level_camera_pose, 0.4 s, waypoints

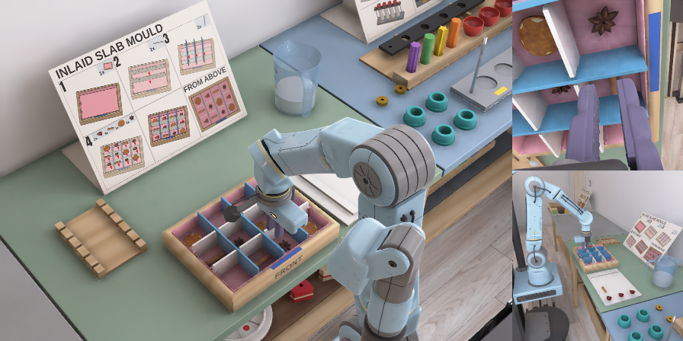R 36 1139 970, 0 100 0, 66 0 -75, 14. Base. Camera 2014, 0 71 70, 100 0 0
R509785492500600500566500425014 B500500500

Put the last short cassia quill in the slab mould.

R535785519500600501567501426032
